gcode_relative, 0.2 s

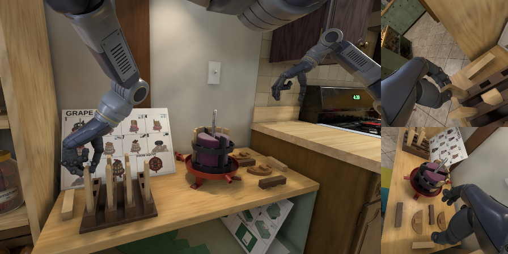R 388 -209 343, 0 0 -100, 50 87 0, 69, tips 15 4 124, 24 89 126, 6 88 125, -10 40 66, -21 39 59. L 360 497 161, 1 0 -100, -3 -100 0, 7, tips 15 -35 124, 24 -57 126, 6 -58 125, -10 -40 63, -21 -39 57. Base. Camera -131 421 383, 90 -38 -23, -38 -92 4

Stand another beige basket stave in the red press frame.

T2 G91 G1 X0.1 Y0.1 Z31.2 A0.0 B0.0 C0.0 S0.0
T2 M100 (little) 0.0 -1.0 -1.7
